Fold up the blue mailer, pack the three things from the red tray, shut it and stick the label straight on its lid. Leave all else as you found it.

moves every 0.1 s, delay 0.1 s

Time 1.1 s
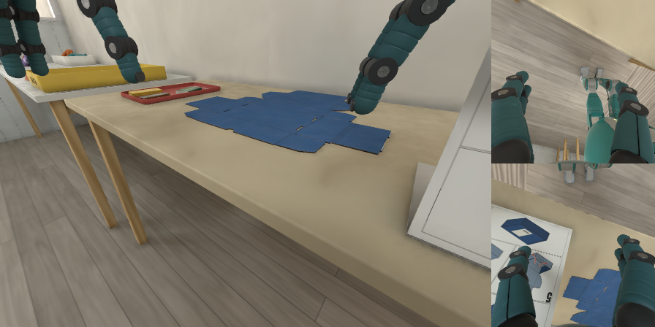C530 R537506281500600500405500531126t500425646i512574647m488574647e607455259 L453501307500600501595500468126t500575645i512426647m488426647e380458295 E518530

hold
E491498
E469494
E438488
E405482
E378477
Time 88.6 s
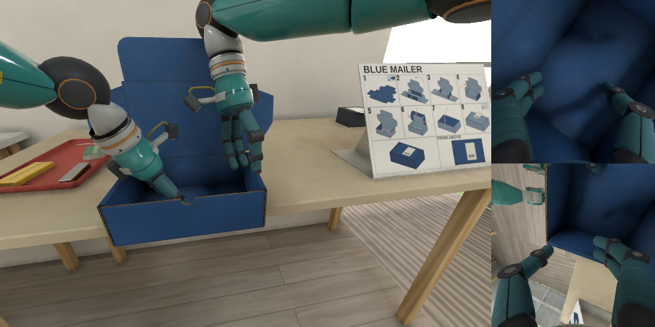C526 R499536329515596475464529589058t500462645i512537646m488538646e552477299 L460557333527591533569505427090t500553646i512446647m488447647e397478264 E489526

R507484504493523508500t500501500i500499500m500499500
R505485510487527507500m500499500
R505488514484528505500t500499500
R505490514483527503500
R504489514482527503500
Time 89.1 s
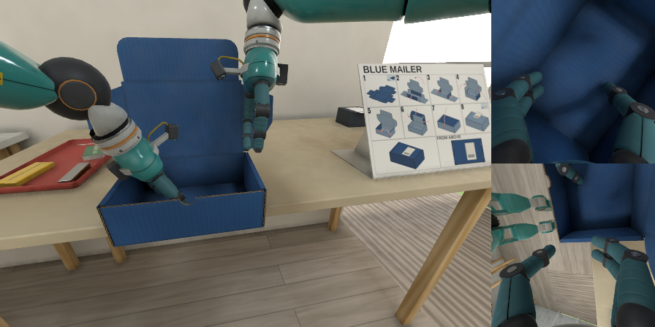C526 R502528332489591460502541591055t500464645i512535646m488536646e556477299 L460557333527591533569506428091t500555645i512446647m488447647e397478264 E489526

R504489515482527503500
R504490515482527503500 Lt500506500
R504490514483527503500
R504491513483527503500
R504490513483527503500 Lm500493500
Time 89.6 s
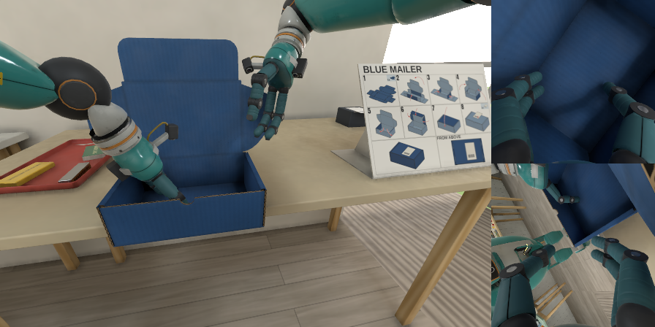C526 R504521338459573446539568562055t500464645i512535647m488536646e548474299 L460557333527591533569506428091t500555645i512446647m488447647e397478264 E489526

R504490513483527503500e506500501 Lt500506500
R505490514482527503500e529511502
R506490514482527503500e547520500
R506491513482527503500e552524496
R504489513483527504500e550523492 Lt500506500
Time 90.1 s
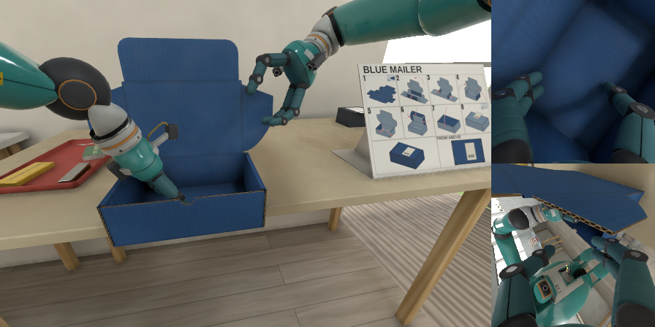C526 R506514345429554454555583512055t500464645i512535646m488536646e564480298 L460557333527591532569505428091t500555646i512446647m488446646e397478264 E489526

R504490513482527504500e547523489
R504490512482527503500e544521487
R503490512483526503500e539517485
R502488513484525504500
R498489515485523503500
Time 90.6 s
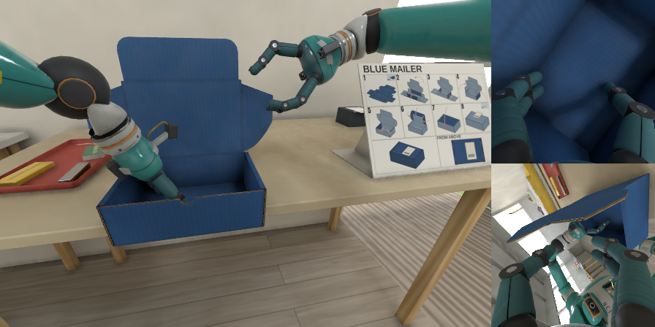C526 R508507351410538481543582461055t500464645i512535646m488536646e586489292 L460557333527591532569505427091t500555646i512446647m488446646e397478264 E489526

R493488516486522503500
R484486517490515502500
R475487517496507501500e486489509
R468491512e481490510
R468498503502501500500e485497506
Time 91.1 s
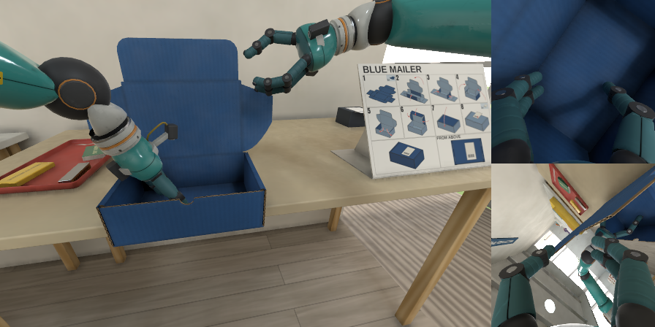C526 R500499359406533500526574439055t500464645i512535647m488536646e585487293 L460557333527591532569505427091t500555646i512446647m488446646e397478264 E489526

R477502499e492502502
R491501501
hold
Lt500506499
hold
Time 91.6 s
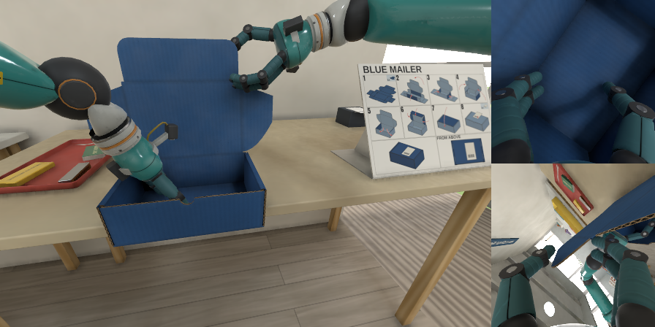C526 R492499359406533501526576440055t500464645i512535646m488536646e582487293 L460557333527591532569505427091t500555646i512446647m488446646e397478264 E489526

R497502500505501500500 Lm500494501
R494504498512502501500
R495505497517503502500
R498504498518503502500
R500503498518503502500 Lt500505500
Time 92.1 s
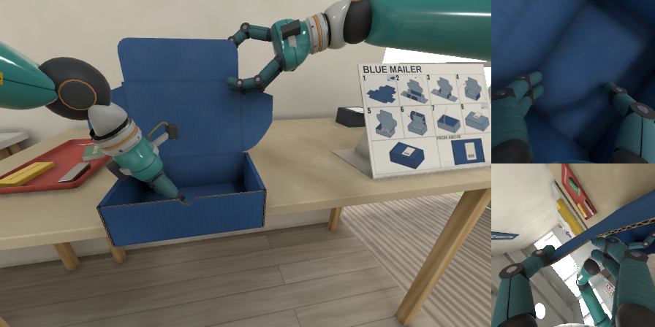C526 R491499357405530511523586455055t500464645i512536646m488536646e588492290 L460557334527591533569506428091t500555645i512446647m488446647e397478264 E489526

R500504499518502502500
R500506498518502502500
R501507498519502502500
R501508497519501503500
R501508497519501503500 Lm500494500
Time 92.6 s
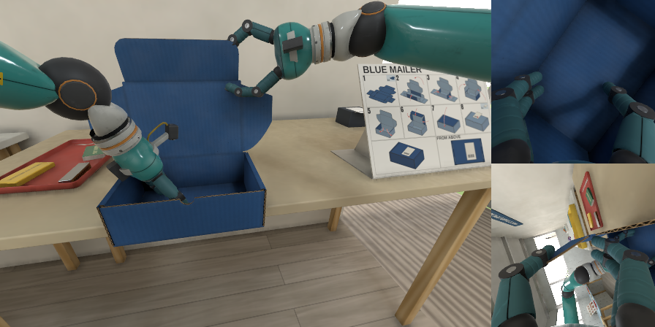C526 R491500355405521522518597484055t500463645i512535646m488536646e592501284 L461557334527591533569506428091t500554645i512446647m488446647e397478264 E489526

R500509497519500503500
R500510497519499503500i500502501
R500512497520499503500i500503501
R500513497519499503500i500505501 Lt500506500
R501519496519498503500t500502500i500507501
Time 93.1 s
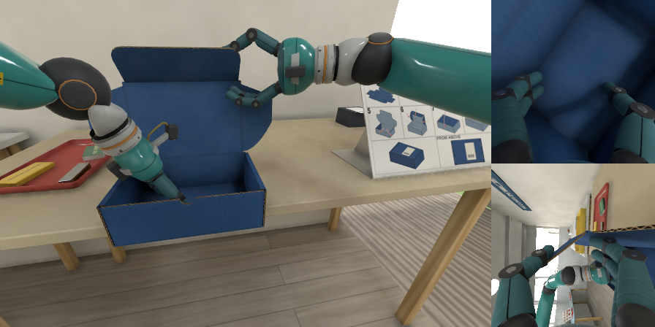C526 R492503351404506526512598519054t500462645i512530646m488536646e590514277 L461557333527591533569505428091t500554645i512446647m488446646e397478264 E489526

R501526494518498503500i500509501 Lm500495501
R501533494509499502500i500509501
R500536496496500499500t500504500i500507501e500512489
R500532499487501498500t500504500i500499500m500499500e507501496
R499525501482502497500t500510499i500491499m500494500e509494501
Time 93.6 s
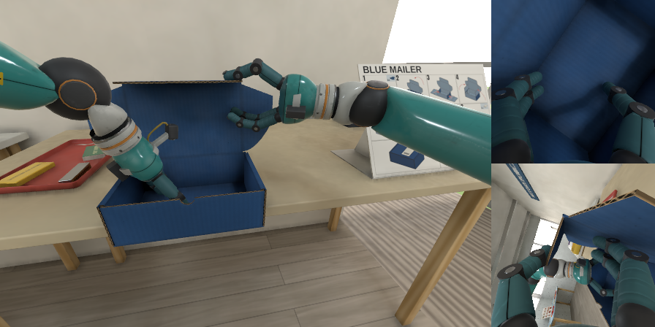C526 R492516348403501525509594532061t500460646i512539647m488536646e588523271 L460557334527591533569505428091t500554646i512446647m488446647e397478264 E489526

R499520503481502496500t500518496i500484497m500488498
R500518503481501496500t500526494i500481496m500483497
R508512504490500498500t500501500i500505500m500505500 Lm500495500
R521502506503500500500i500511502
R529495507511499502500t500487502m500512502
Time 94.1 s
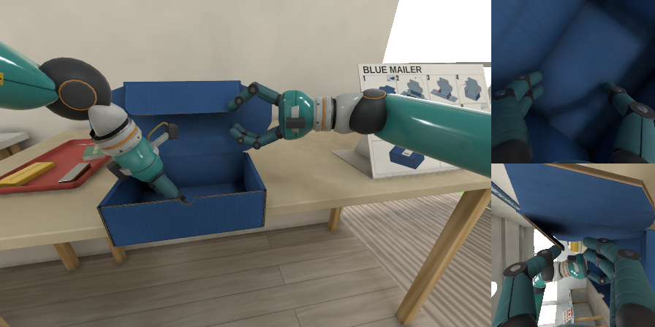C526 R495523348404511526513599509039t500470644i512526645m488527645e592520271 L461557334527591533569505428091t500555646i512446647m488446646e397478264 E489526

R531492507514499503500t500493501
R533491508513499503500t500497500
R536491509510498502500t500501500
R528493507507499501500
R512498504t500503500
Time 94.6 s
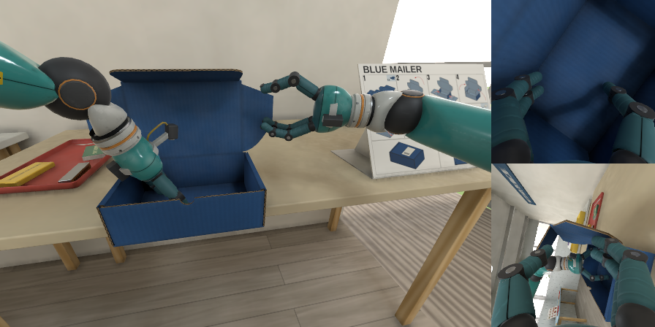C526 R513517351403501526509595531057t500461646i512535647m488535647e596521267 L460557333527591532569505427091t500555646i512446647m488446646e397478264 E489526

hold
Rt500501500 Lm500496501
hold
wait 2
R498503501
hold
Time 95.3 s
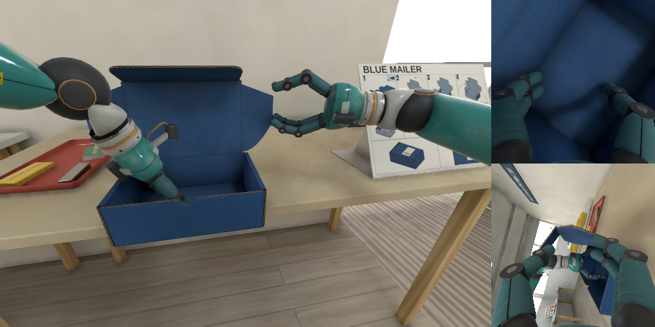C526 R514517351403501526509594532055t500463646i512535647m488535647e596521267 L460557333527591532569505428091t500555646i512446647m488446646e397478264 E489526

hold
hold
R502503503508499492500
R505504504516497485500 Lm500495502
R506504505518497482500
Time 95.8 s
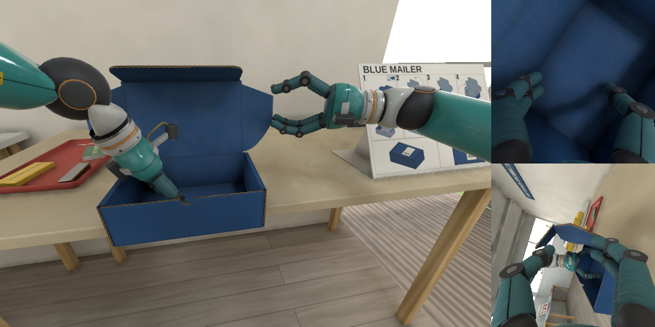C526 R515518352403508524518588544055t500463646i512535647m488535647e597519269 L460557334527591532569505428092t500555646i512446647m488447646e397478264 E489526

R505505504518497482500
R504504505518498483500 Lm500495501
R503505506517498483500 Lt500505499
R502505507516498484500e508485507 Lt500502500i500501500m500496500
R500506509515498485500 Lt500496500i500504500m500501500
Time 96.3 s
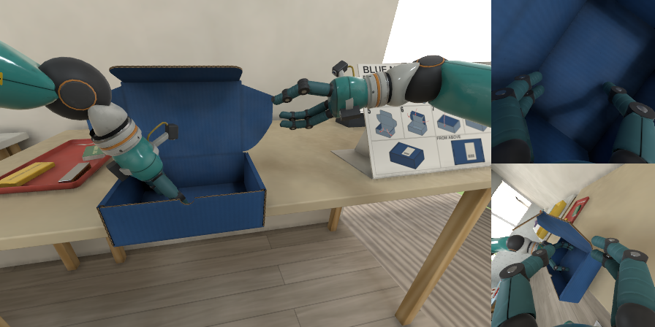C526 R518520354408530526540560570055t500463646i512535647m488535647e602511272 L460557334527591533569506428091t500555645i512446647m488447647e397478264 E489526

R492508514511498489500 Lt500491500i500507500m500505500
R482509517507499493500 L497520497t500491501m500506501
R473508509503499496500 Lt500494501i500502501m500507501
R471504496501500498500 Lt500496501i500499500m500506501
R483502482 Lt500497501i500497500m500505501
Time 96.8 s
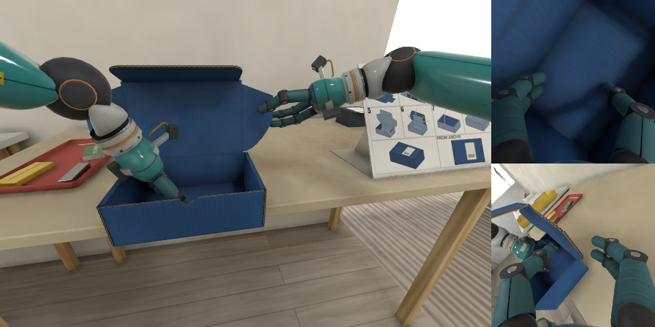C526 R508523357412538528544545577055t500463646i512535647m488535647e596510277 L461557333527591532569505427088t500554645i512451647m488445645e397478264 E489526

R499501472 Lt500498501m500504502
R505503468 Lt500498501i500498500m500503502
R503504469 Lt500499501i500498500
R501504481 Lm500502501
Rm500496499
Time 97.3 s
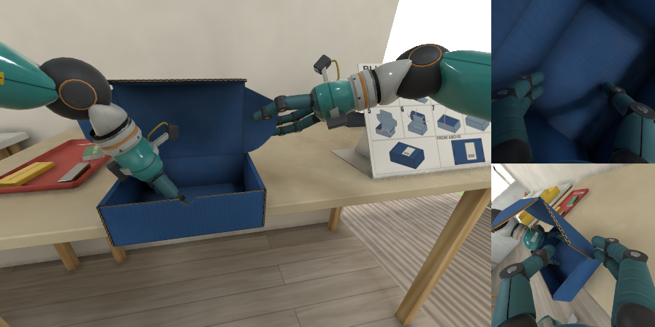C526 R508523342412538529545545577057t500463646i512535647m488539647e606511269 L461557333528591532569505427090t500554645i512449647m488446645e397478264 E489526

Li500499500
Rm500495499 Lt500499500
Rm500495499
R498500495
R494497486m500495499 Li500499500
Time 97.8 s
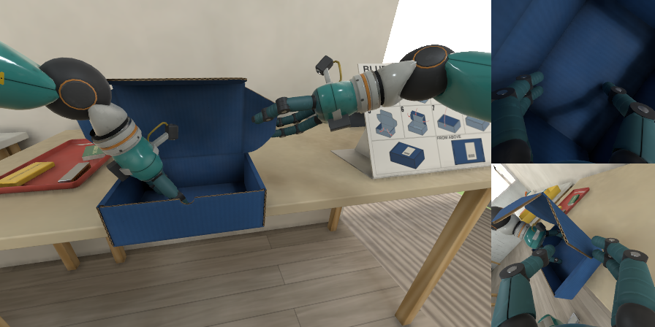C526 R508523341412538529545545577056t500463646i512535647m488538647e606512268 L461557333528591532569505427090t500554645i512448647m488446645e397478264 E489526

R488495480m500494499 Lt500499501
R482497481
R476498487
R471497494m500493500
R470495503e483498517
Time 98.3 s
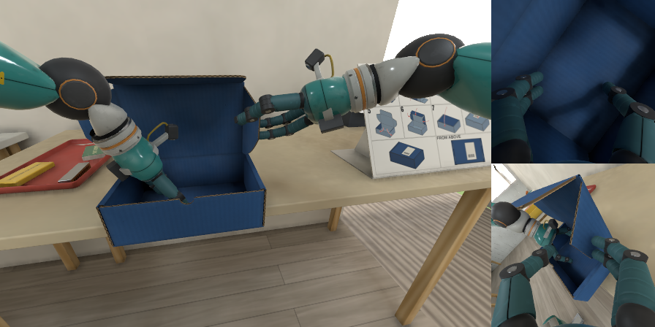C526 R498521333412538529545545577056t500463646i512537647m488535646e605511269 L461557333528591532569505427091t500554645i512447647m488446645e397478264 E489526

R471497510m500497500
R472499516i500497500m500503500
R473499520i500496500
R484499510i500496500
R504499489
